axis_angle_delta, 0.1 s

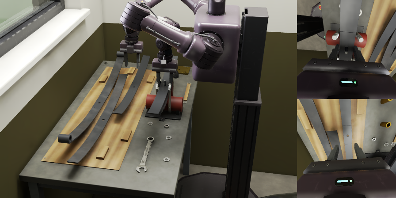R 468 -204 148, 0 0 -100, -100 0 0, 50. L 267 -6 147, 0 0 -100, 100 -1 0, 45. Base. Camera 17 1663 988, 17 -86 -48, -98 -19 -1

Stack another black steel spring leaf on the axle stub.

right position: 0.0 0.0 0.0; rotation: -0.99 0.10 -0.04 0.1
left position: 0.0 0.0 -0.9; gripper: 3.5
